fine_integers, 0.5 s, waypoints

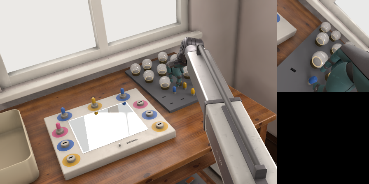R 660 -594 852, 0 0 -100, 92 -40 0, 12, tips 15 26 122, 15 69 123, 7 36 87, -8 32 78, -18 32 70. Base. Camera -5 374 1566, 57 -62 -54, -78 -62 -10
65957,-59403,85223,26215,17249,-55,1179,1490,2593,12215,1498,6911,12263,656,3633,8658,-833,3178,7832,-1784,3224,7034,0,0,0

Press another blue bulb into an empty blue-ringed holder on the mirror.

65989,-59371,82366,26218,17251,-59,626,1490,3093,12215,1499,6719,12264,654,3641,8674,-835,3170,7752,-1741,3244,7084,1,0,0
